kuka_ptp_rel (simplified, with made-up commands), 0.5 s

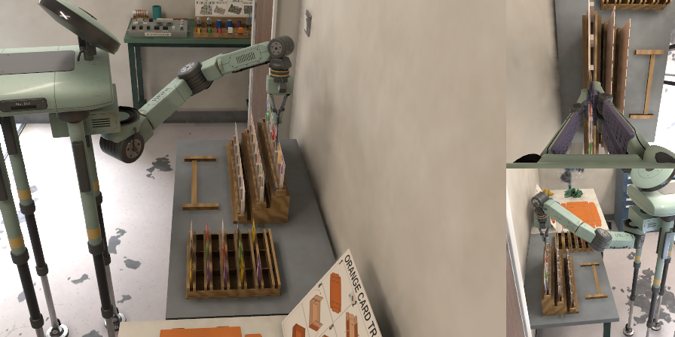R joints -40 111 67 74 66 111 54, 754 -41 284, -3 -16 -99, -98 17 0, 4. Torso joints 608. Base. Camera 222 -1566 1108, 24 81 -54, 97 -26 4

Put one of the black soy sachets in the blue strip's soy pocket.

PTP_REL {A1 0.90, A2 1.16, A3 3.22, A4 4.42, A5 3.32, A6 -0.43, A7 -2.14}
GRIP(0.0)
